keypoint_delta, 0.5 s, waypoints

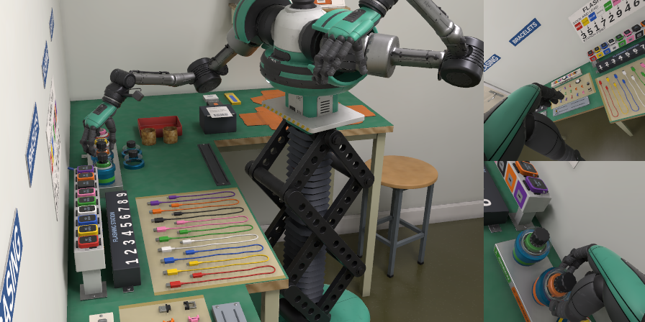R -421 733 1796, 0 100 1, -71 1 -70, 51, tips 15 14 124, 24 80 125, 6 81 125, -10 40 62, -21 39 56. L 207 355 1294, 0 100 0, 88 0 48, 96, tips 15 12 123, 21 -106 124, 4 -106 125, -13 -107 122, -28 -104 102. Base. Camera 1634, 0 39 92, 100 0 0

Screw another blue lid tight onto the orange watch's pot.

R499501500504500430498500566t503530493i498484497m500485497r499501496l500501496 L500501499 B500500500
